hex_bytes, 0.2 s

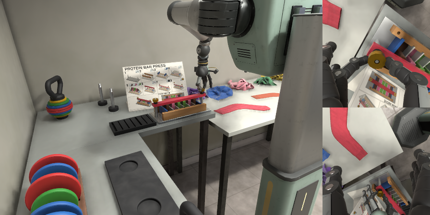R 482 287 1224, -1 100 0, -8 0 -100, 126, tips 0 -76 145, 23 74 147, 0 74 147, -23 74 147. L 232 417 1245, 0 100 0, -62 0 -79, 25, tips 0 23 144, 23 -77 145, 0 -20 146, -23 -78 145. Base. Camera 548, -2 39 92, 100 4 0

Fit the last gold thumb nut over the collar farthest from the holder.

80080080080080080000380080080080080080080080080080080080080B7F9800801800D57EA780080E8088008008008007F380D800800800800800800
